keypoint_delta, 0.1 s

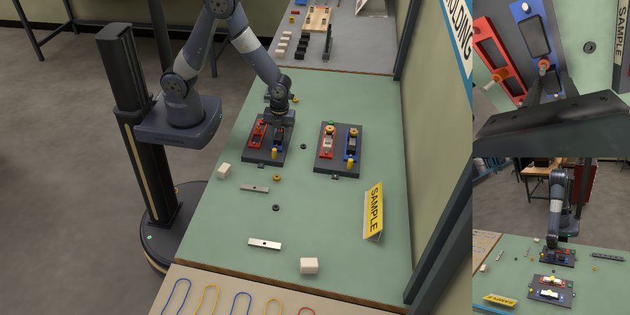R 108 918 1108, 0 100 0, 96 0 -27, 40. Base. Camera 1816, -4 67 74, 100 6 0

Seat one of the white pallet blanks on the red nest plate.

R500484500 B500500500
